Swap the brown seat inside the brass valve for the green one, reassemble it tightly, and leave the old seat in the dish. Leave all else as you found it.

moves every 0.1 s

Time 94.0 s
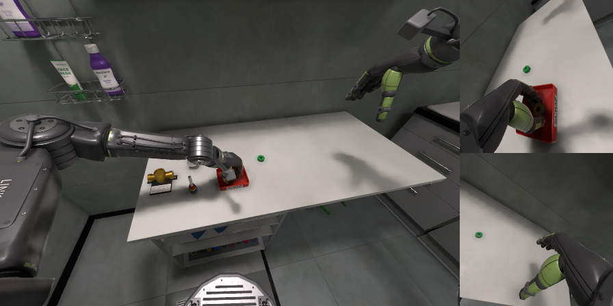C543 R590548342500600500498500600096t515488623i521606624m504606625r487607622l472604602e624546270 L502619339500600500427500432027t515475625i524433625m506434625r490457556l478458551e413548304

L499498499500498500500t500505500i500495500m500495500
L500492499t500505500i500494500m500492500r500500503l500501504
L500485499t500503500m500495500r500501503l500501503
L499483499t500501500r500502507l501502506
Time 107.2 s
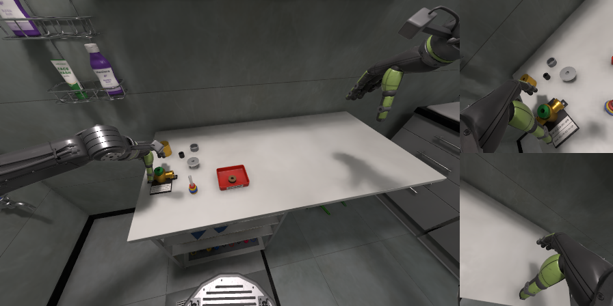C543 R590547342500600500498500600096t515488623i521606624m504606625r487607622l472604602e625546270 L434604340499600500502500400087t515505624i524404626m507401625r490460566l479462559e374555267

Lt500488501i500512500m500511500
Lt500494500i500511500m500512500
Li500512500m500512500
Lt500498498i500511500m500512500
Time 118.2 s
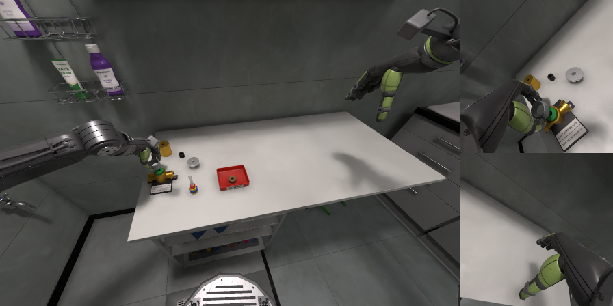C543 R590548342500600500498500600096t515488623i521606624m504606625r487607622l472604602e625546270 L430603343499600501501501400033t515479624i524431626m506432625r490458556l478458551e374555267

hold
L500499499
L500499498t501491498
L503500496
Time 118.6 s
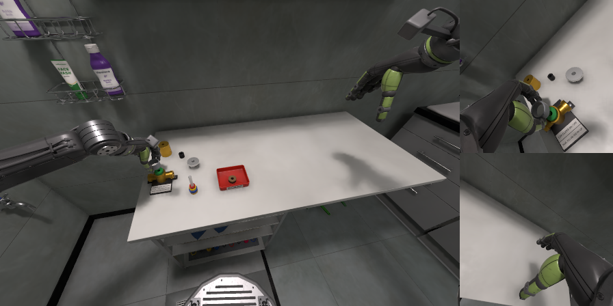C543 R590548342500600500498500600096t515488623i521606624m504606625r487607622l472604602e625546270 L430603343499600500501500400033t515479625i524431626m506431626r489457556l478458551e374555266

L506500494
L507501493
L505502494
L503503496
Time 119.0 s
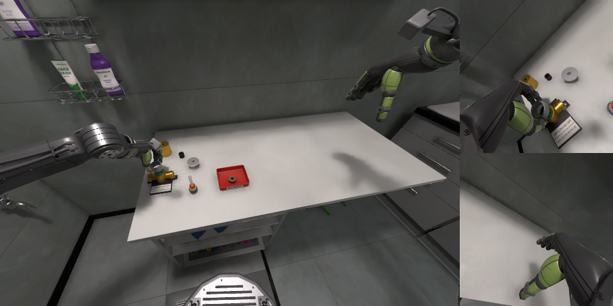C543 R590548342500600500498500600096t515488623i521606624m504606625r487607622l472604602e625546270 L433603341499600500501500400033t515479624i524431626m506431626r489457556l478458551e374555267

L501503498
L500504499500500499500
L500505499
L500505499
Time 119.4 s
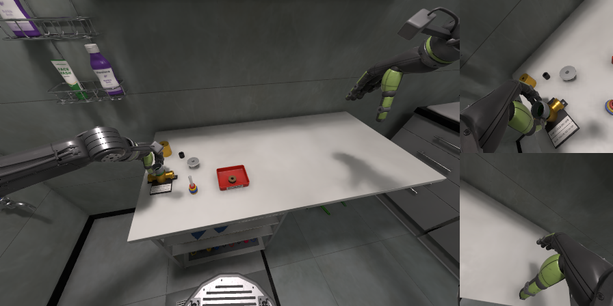C543 R590548342500600500498500600096t515488623i521606624m504606625r487607622l472604602e625546270 L433606340500600500501500400033t515479624i524431626m506431626r489457556l478458551e374556267

L500504499
L500504499
L500503499
hold
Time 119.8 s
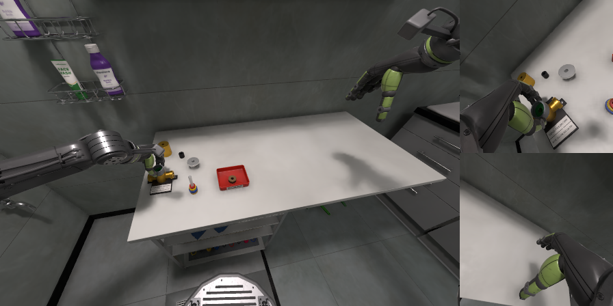C543 R590548342500600500498500600096t515488623i521606624m504606625r487607622l472604602e625546270 L433608340500600500501500400033t515479624i524431626m506431626r489457556l478458551e374557267

L499500499
hold
hold
L500499499500502500500t501493499i499503499
L500499499500504500500t500498500i500501500m500501500
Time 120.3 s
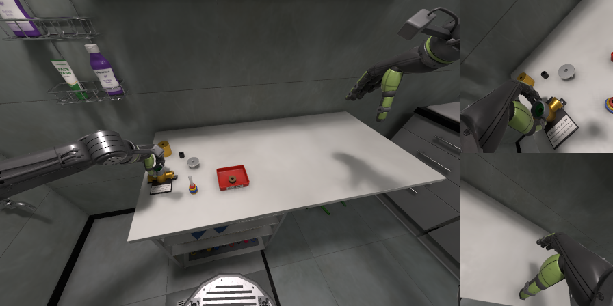C543 R590548342500600500498500600096t515488623i521606624m504606625r487607622l472604602e625546270 L433608340500600500499500400033t515479624i524430626m506431625r489457556l478458551e374557267

L500499499500504500500t500501500i500499500m500499500
L500498499t500503500i500497500m500497500
L500493499t500505500i500495500m500495500
L500487499t500513500i500485500m500483500r500500503l500502504
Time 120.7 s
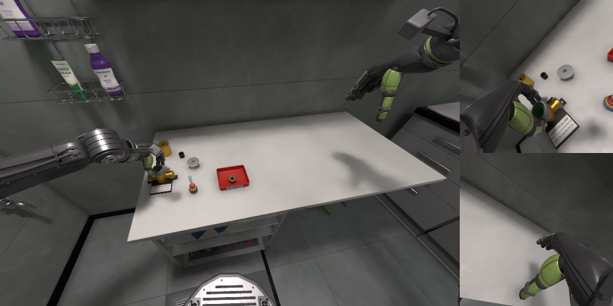C543 R590548342500600500498500600096t515488623i521606624m504606625r487607622l472604602e625546270 L433606340500600500497500400042t515484624i524426626m506427626r489457556l478458551e374556266

L500485499t500509500i500488500m500486500r500501504l500501503
L502485498t500505500m500492500r501503505l501502506
L508483496r500502505
L517482492500499500500r500501505l500500503
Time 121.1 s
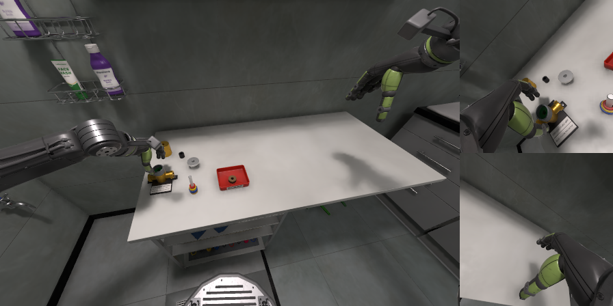C543 R590548342500600500498500600096t515488623i521606624m504606625r487607622l472604602e625546270 L436599339500600500497500400060t515491624i524416626m507416626r490460563l479461557e374554267

L528487488500498500500l500500502e509493517
L537493485r500500502e515491524
L541498484500499500500l501500501
L542499483500498500500r500500501l501500501
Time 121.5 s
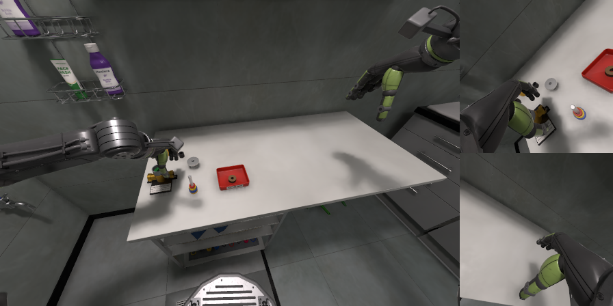C543 R590547342500600500498500600096t515488623i521606624m504606625r487607622l472604602e625546270 L452597333500600500499500400060t515491625i524416626m507416626r490460565l478461559e380551276

L540499483
L536500485500499500500
L526500489
L516499493
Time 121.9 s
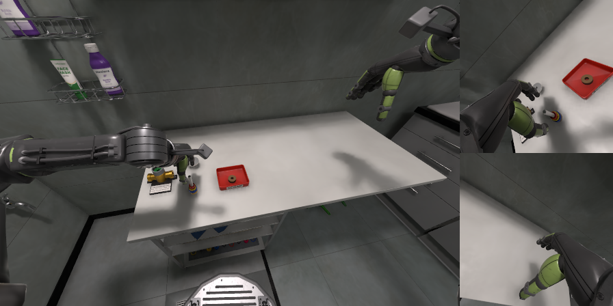C543 R590547342500600500498500600096t515488623i521606624m504606625r487607622l472604602e624546270 L465597328500600500501500400060t515491625i524416626m507416626r490460566l479461559e390550288

L507499496
hold
hold
hold
L499503498t500494500i500505500m500507500
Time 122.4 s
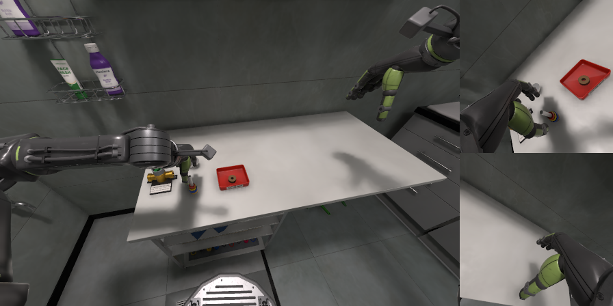C543 R590547342500600500498500600096t515488623i521606624m504606625r487607622l472604602e625546270 L467597327500600500501500400060t515491625i524416626m507416626r490460566l479461559e391550290

L498507498t500488500i500511500m500513500
L497511498i500512500m500513500
L497513498t500489500i500511500m500506500
L498512498t500497500m500504500
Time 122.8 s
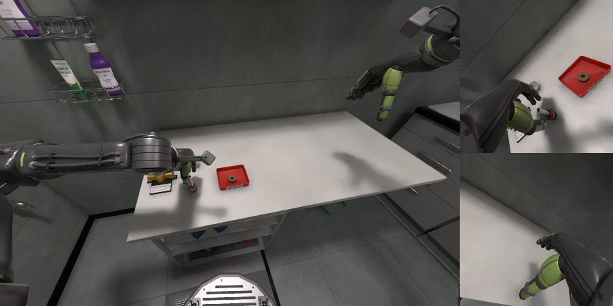C543 R590547342500600500498500600096t515488623i521606624m504606625r487607622l472604602e625546270 L467601327500600500501500400038t515480625i524427626m506428626r490460566l479461559e391553289

L499508499t500497500
L499503499t500498499i499502499m500503499
Lt500498500i500500499m500501500
hold
Li500499500
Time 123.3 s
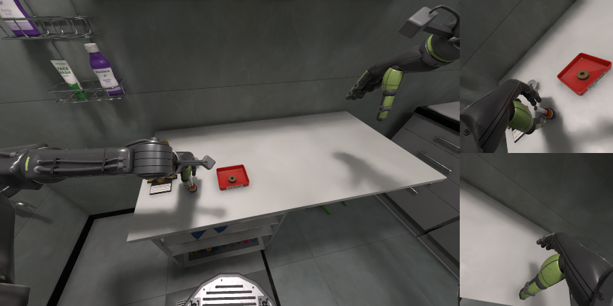C543 R590547342500600500498500600096t515488623i521606624m504606625r487607622l472604602e625546270 L466604327500600500501500400029t515475625i524431625m506431626r490460566l479461559e391554289

Lt500495500i500503501m500506500
L499500500
L499501500t500494500i500505500m500506499
L499501499t500495500i500506500m500506500
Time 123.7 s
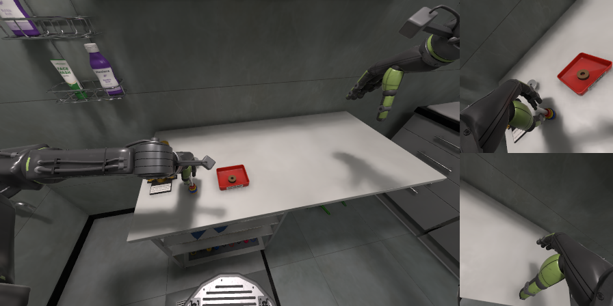C543 R590547342500600500498500600096t515488623i521606624m504606625r487607622l472604602e625546270 L466604327500600500501500400018t515470625i524435626m506438625r490460566l479461559e391555289

L499501499t500496500i500506500m500506500
Lt500495500i500506500m500505500
Lt500495500i500506500m500506500
L499499499t500495500i500506500m500506500
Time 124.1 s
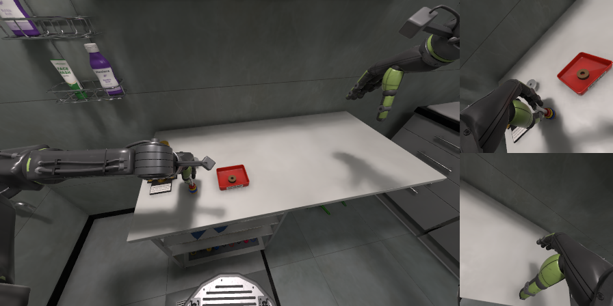C543 R590547342500600500498500600096t515488623i521606624m504606625r487607622l472604602e625546270 L466605327500600500501500400005t515464625i524443626m507445626r490460566l479461559e390555289

Lt500495500i500506500m500506500
Lt500498499i499502499m500502499
Lt500493497i499503498m499503497r500500499l500500499
Lt501489496i499504498m499504497r500500497l500500497
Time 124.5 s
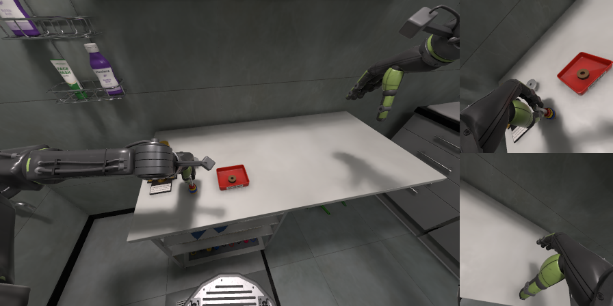C543 R590547342500600500498500600096t515488623i521606624m504606625r487607622l472604602e625546270 L466605327500600500501500400002t515463624i524445625m506447625r490460565l479461559e390555289

L499499499t500491497i499503499l501500497
Lr500500497
L499498499t500493498i499504499r500500497l501499498
L499495499i499504498l500500498
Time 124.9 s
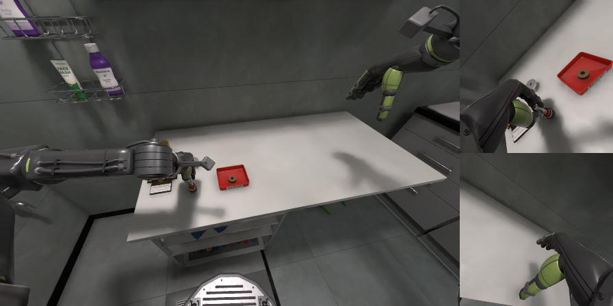C543 R590547342500600500498500600096t515488623i521606624m504606625r487607622l472604602e625546270 L466605327500600500501500400001t515462624i524445626m506447625r490460562l479460556e390555289

L498490500r500500497l500500498e499493499
L494483501r500499497l500500498e497489496
L489477504e491487491
L481472508r500499498l500499498
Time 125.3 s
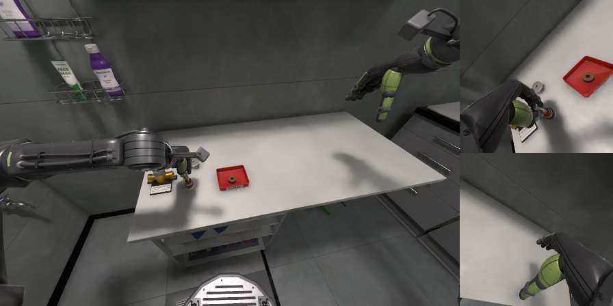C543 R590548342500600500498500600096t515488623i521606624m504606625r487607622l472604602e625546269 L463597328500600500501500400001t515462624i524445625m506447625r490459559l479460553e388551287

L473470511500499500500t500491497i499505499r500499498
L467472513t500490497m500504498
L465476514i499506498m500505498r500499499l500499499
L463481516t501489497
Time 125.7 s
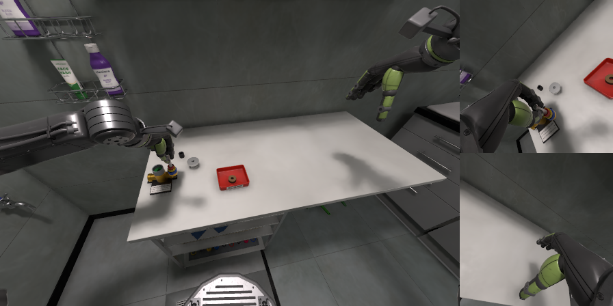C543 R590547342500600500498500600096t515488623i521606624m504606625r487607622l472604602e625546270 L449586335500600500501500400000t515462624i524446625m506447625r490458557l478459552e381548278

L462486517r499499499l500499499
L464494515t501489496r499499499
L466499514e490502483
L475501510e493501488
